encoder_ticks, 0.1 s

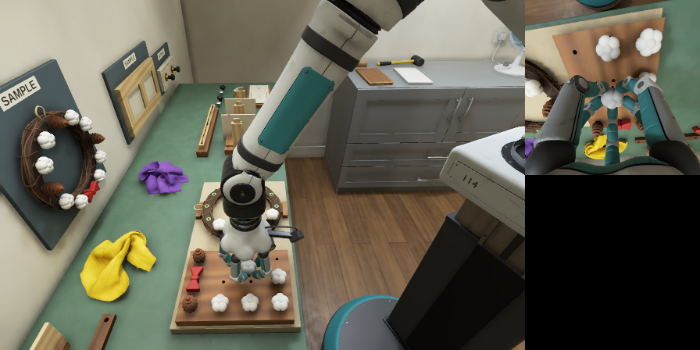R joints 21 46 103 0 30 -27, 548 -189 104, 1 0 -100, 100 10 1, 30, tips 0 -23 146, 21 -7 146, 14 19 146, -14 19 146, -22 -6 146. Torso joints 864. Base. Camera 657 154 649, -31 -72 -62, -92 40 -1
2291,2576,3224,2052,2388,1738,30,0,-23,146,21,-7,146,14,19,146,-14,19,146,-22,-6,146,864,0,0,2048

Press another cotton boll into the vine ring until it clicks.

2319,2546,3197,2045,2449,1693,15,0,-5,136,-3,1,131,-2,-2,132,2,-2,131,3,1,131,864,0,0,2048
